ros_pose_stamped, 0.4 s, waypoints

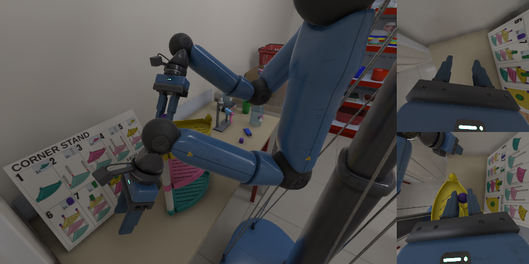R 417 247 1191, -14 61 -78, 97 23 0, 23. L 345 486 1053, 23 45 -86, 89 -45 0, 48. Base. Camera 55 606 1460, 47 -70 -54, -83 -56 0
right_pose: {position: {x: 0.4172, y: 0.2473, z: 1.1914}, orientation: {x: -0.584, y: -0.740, z: -0.207, w: 0.260}}
right_gripper: {position: 0.0227}
left_pose: {position: {x: 0.3448, y: 0.4857, z: 1.0534}, orientation: {x: -0.823, y: -0.504, z: -0.222, w: 0.135}}
left_gripper: {position: 0.0477}
base: {forward: 0.0000, left: 0.0000, turn_left: 0.000}

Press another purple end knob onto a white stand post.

right_pose: {position: {x: 0.3997, y: 0.2840, z: 1.1830}, orientation: {x: -0.564, y: -0.756, z: -0.199, w: 0.267}}
right_gripper: {position: 0.0000}
left_pose: {position: {x: 0.3448, y: 0.4853, z: 1.0536}, orientation: {x: -0.824, y: -0.504, z: -0.222, w: 0.135}}
base: {forward: 0.0001, left: 0.0001, turn_left: 0.000}
